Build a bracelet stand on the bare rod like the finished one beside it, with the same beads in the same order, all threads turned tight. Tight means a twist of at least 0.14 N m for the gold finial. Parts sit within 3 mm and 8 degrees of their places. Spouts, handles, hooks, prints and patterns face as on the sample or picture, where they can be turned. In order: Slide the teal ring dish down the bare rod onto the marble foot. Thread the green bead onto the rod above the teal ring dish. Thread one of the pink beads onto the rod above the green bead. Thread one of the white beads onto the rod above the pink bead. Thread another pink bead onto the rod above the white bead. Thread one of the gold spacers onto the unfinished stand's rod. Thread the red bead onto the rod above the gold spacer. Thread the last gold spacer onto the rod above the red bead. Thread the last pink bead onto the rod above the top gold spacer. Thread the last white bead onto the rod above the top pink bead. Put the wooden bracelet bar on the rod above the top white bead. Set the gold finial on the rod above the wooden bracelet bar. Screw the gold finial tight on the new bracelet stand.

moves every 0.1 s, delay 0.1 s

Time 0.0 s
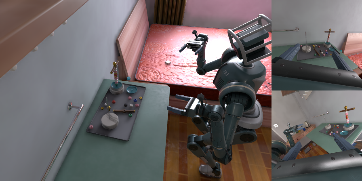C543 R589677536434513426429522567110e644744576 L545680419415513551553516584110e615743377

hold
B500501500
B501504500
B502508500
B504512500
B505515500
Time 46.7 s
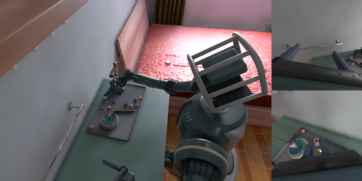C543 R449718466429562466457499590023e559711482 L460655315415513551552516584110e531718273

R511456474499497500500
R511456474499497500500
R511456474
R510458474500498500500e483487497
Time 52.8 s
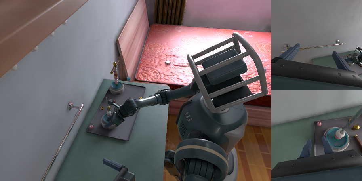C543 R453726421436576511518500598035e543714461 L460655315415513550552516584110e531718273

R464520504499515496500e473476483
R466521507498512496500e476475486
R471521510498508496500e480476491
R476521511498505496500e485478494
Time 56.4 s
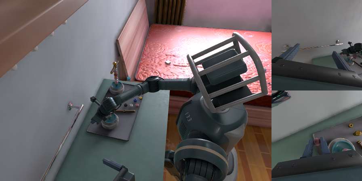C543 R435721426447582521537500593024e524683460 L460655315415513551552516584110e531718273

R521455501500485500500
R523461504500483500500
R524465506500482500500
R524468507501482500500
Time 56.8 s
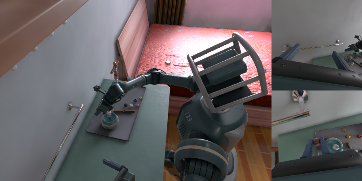C543 R443702425443582511519500598024e527677470 L460655315415513551552516584110e531718273

R524469507501482500500
R521473509500482500500
R518478512500482500500
R515485516500482500500
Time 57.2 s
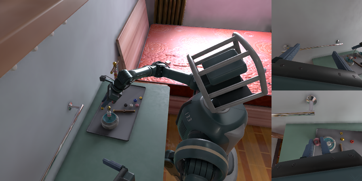C543 R453689428442582496493500600024e534672480 L460655315415513551552516584110e531718273

R513490518500482500500
R510496521500482500500
R507499523500483500500
R505501522500485500500
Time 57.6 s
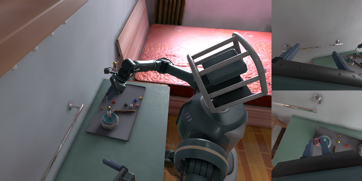C543 R459685435446582481467500594024e542672488 L460655315415513551552516584110e531718273

R504502518500488499500
R502501510500493500500
hold
R500500500
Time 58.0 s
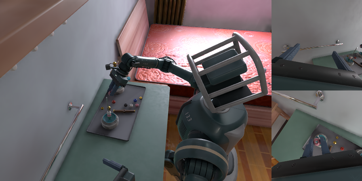C543 R461685442450582472452500587024e547673492 L460655315415513551552516584110e531718273

hold
R499501500
R494502498
R489503495
R486503494
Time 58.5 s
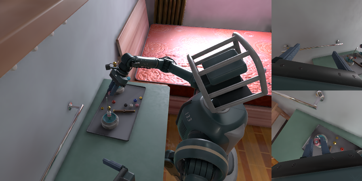C543 R460685442450582472451500587024e546674492 L460655315415513551552516584110e531718273

R486503494
R491502497
hold
hold
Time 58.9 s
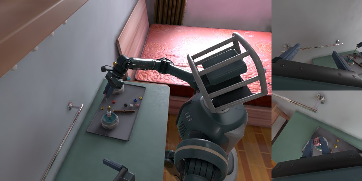C543 R455686440450582472451500587024e542673489 L460655315415513551552516584110e531718273

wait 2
R500501500
R500503500
R500504500
R500505500
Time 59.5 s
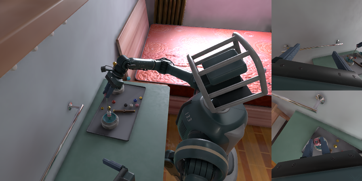C543 R455687440450582472451500587024e542674489 L460655315415513551552516584110e531718273

R500505500
R500505500
R500505500
R500505500
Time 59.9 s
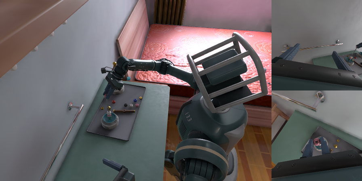C543 R455689440450582472451500587024e543675489 L460655315415513551552516584110e531718273

R500505500
R500504500
hold
R500501500
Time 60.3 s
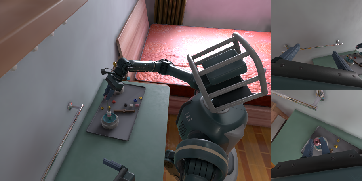C543 R455691440450582472451500587024e543676489 L460655315415513551552516584110e531718273

hold
hold
R500507500
R500516500
R501527500
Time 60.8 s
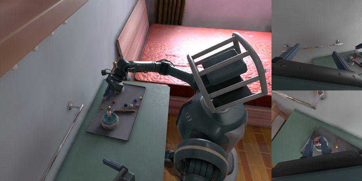C543 R455693440450582472451500587024e543676489 L460655315415513551552516584110e531718273

R501534500500501499500
R500538500
R500538500
R501534500
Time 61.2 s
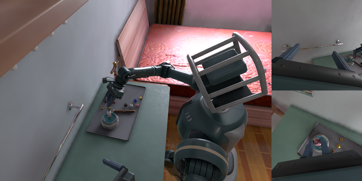C543 R455708440450582473452500588024e546682489 L460655315415513551552516584110e531718273

R501527500
R501519500
R501512500500500500516
R501506500
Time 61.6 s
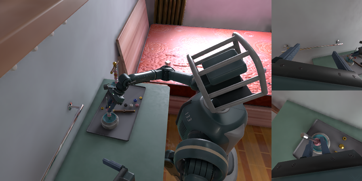C543 R455718440450582473452500588024e548688489 L460655315415513551552516584110e531718273

hold
hold
hold
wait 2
R506494503
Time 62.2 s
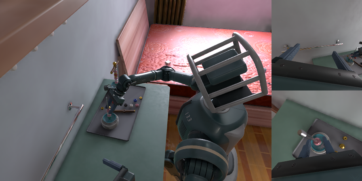C543 R455719440450582473452500588040e548689489 L460655315415513551552516584110e531718273

R511488508500501500491
R514483517500503501500
R511485524500506502500
R501491531499511503500
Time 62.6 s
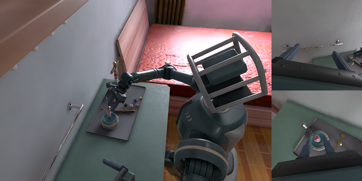C543 R459715444449582474454500589040e552687492 L460655315415513551552516584110e531718273

R490501535499515504500
R481513533499517504500
R477522528499518505500
R473531523499518505500
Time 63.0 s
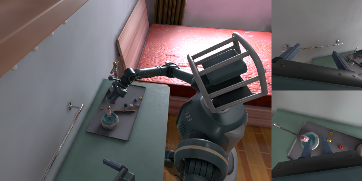C543 R456714457440579483472499596031e557687495 L460655315415513551552516584110e531718273

R471536521499518505500
R471539519499517505500
R472537518499516505500
R478530514500513504500
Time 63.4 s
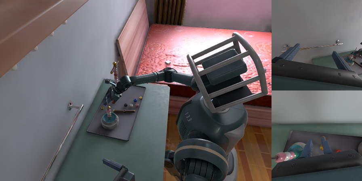C543 R445728467433574498497499600031e554694490 L460655315415513551552516584110e531718273

R484521510500510503500
R492511505
hold
hold
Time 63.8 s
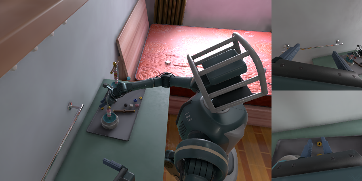C543 R438738471430571508511500599031e550699485 L460655315415513551552516584110e531718273

hold
R500506501
R500512503
R501516503
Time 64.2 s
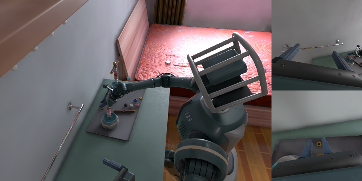C543 R438739472430571508511499599031e550699485 L460655315415513551552516584110e531718273

R501515502
R501514501
R500511500
R500506500
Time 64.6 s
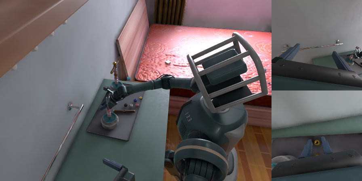C543 R439745473430571508511499599031e551701484 L460655315415513551552516584110e531718273

hold
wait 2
R500501500
R500502500
R500503500
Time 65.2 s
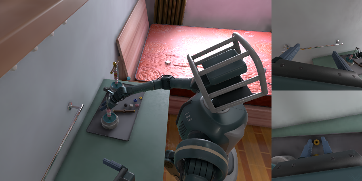C543 R439746473430571508511499599031e551702483 L460655315415513551552516584110e531718273

R500503500
R500503500
R500503500
R500500500
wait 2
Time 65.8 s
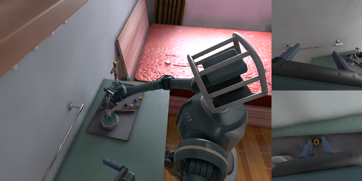C543 R439747473430571508511499599031e551702483 L460655315415513551552516584110e531718273

hold
hold
hold
R500500500500500500469
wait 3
